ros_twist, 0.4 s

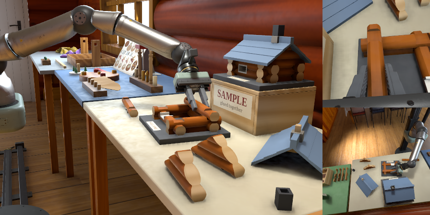R 631 -500 67, -10 -75 -65, -99 13 0, 29. Base. Camera 119 -1352 317, 39 88 -25, 91 -41 1

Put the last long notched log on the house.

twist: {linear: {x: 0.000, y: 0.000, z: -0.010}, angular: {x: 0.00, y: 0.00, z: 0.02}}
gripper: {position: 0.044}
cmd_vel: {linear: {x: 0.000, y: 0.000}, angular: {z: 0.000}}
